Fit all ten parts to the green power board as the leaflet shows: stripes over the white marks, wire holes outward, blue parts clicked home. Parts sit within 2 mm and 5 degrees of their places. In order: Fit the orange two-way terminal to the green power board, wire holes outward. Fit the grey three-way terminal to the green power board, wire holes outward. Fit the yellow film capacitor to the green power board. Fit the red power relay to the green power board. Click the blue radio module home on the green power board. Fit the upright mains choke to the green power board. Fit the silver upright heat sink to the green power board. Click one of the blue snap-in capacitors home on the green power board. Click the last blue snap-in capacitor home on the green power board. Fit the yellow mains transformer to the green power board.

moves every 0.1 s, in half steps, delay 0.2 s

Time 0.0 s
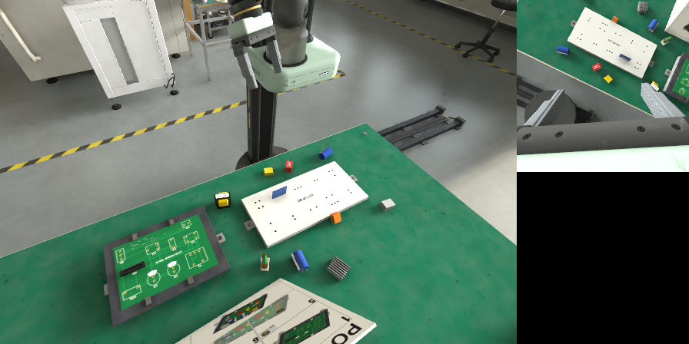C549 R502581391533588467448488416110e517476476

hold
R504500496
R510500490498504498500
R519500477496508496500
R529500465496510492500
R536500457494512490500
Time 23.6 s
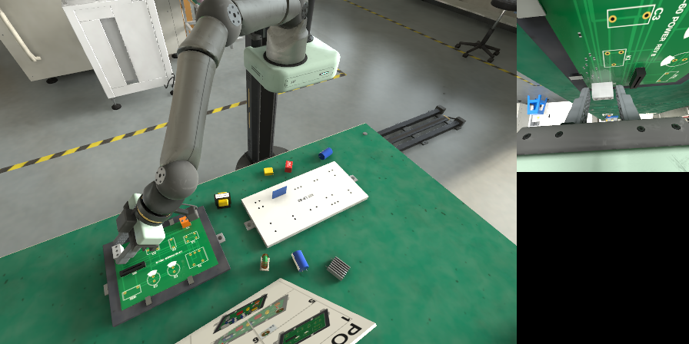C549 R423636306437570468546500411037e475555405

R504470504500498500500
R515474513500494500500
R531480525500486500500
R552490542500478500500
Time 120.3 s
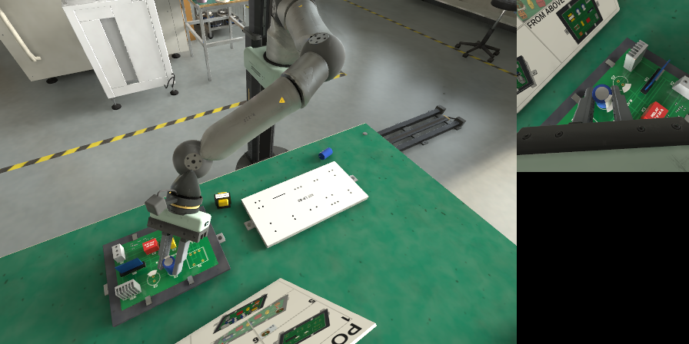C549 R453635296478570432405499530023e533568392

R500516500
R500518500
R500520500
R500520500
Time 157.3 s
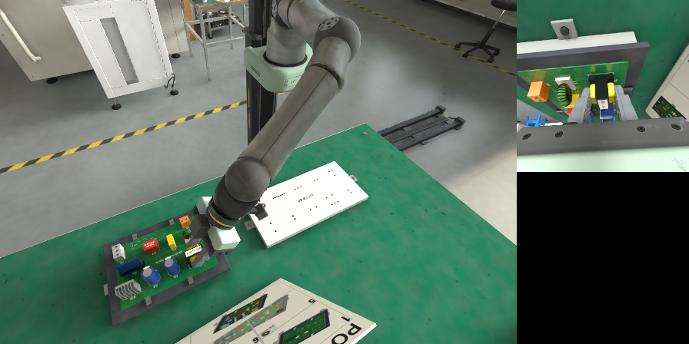C549 R463636304449582474546500411034e539561393

hold
R500494500
R502484500
R504464502
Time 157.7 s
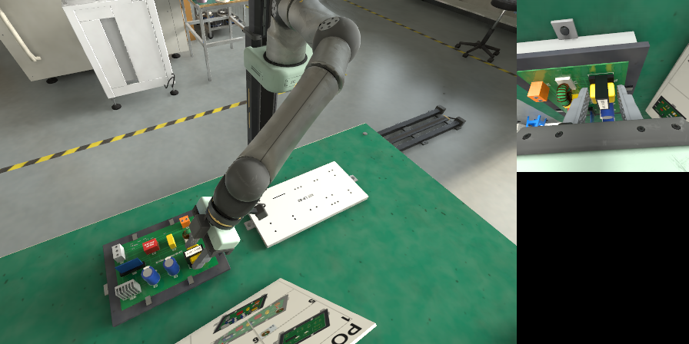C549 R463636304449582474546500411040e539561393

R508444504500500500520
R514426509
R523418515500500500534
R531426515
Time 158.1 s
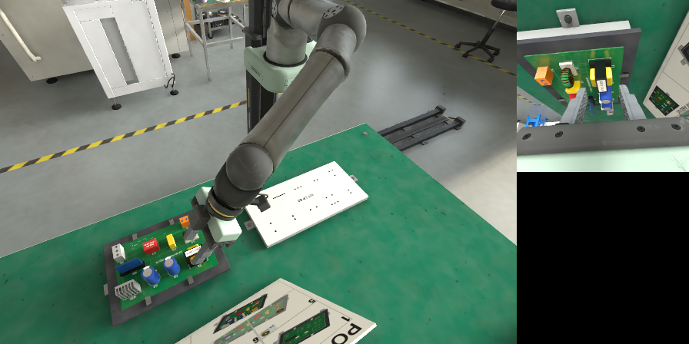C549 R465626305449582473546500411059e540555394

R531444515
R523468513
R514486509
R508498504
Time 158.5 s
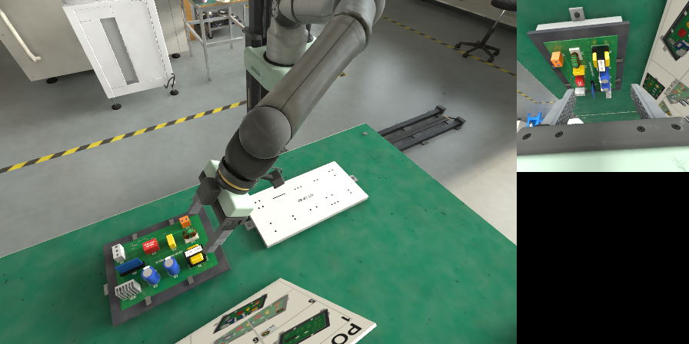C549 R471612308449582473547500411080e547544398

hold
R500500500
hold
hold
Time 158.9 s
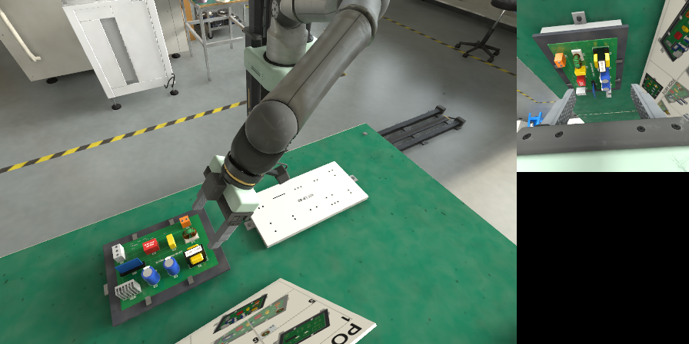C549 R472611309449582473546500411080e549542399

hold
hold
hold
hold
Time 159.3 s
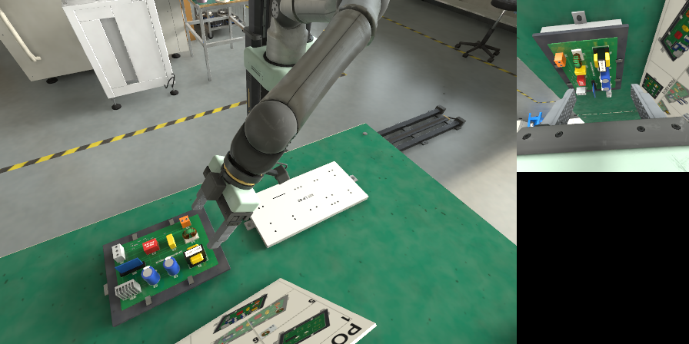C549 R472611309449582473546500411080e549542399

hold
hold
hold
hold
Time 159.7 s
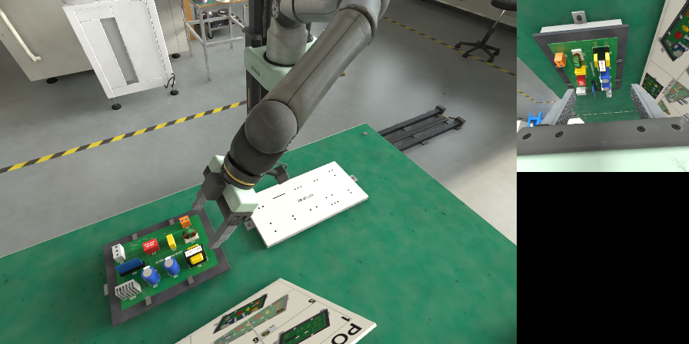C549 R472611309449582473546500411080e549542399

done
